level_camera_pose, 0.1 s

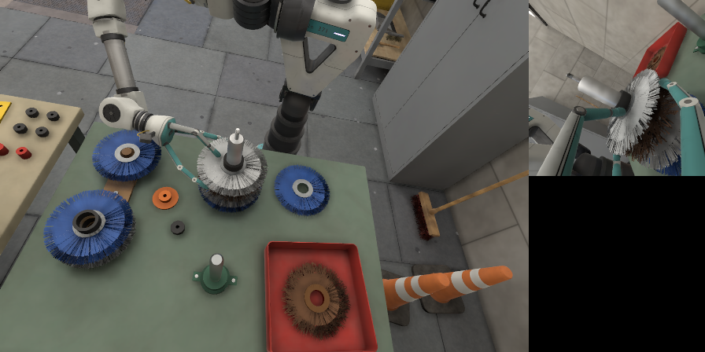R -20 602 436, 95 6 -31, -6 100 2, 124, tips 0 12 191, 84 48 199, -84 48 200. Base. Camera 782, 15 84 52, 99 -17 0
R495651359595506469494600502124t500500500i500500500m500500500 B500500500

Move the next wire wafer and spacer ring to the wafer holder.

R496651359595506469494600502124
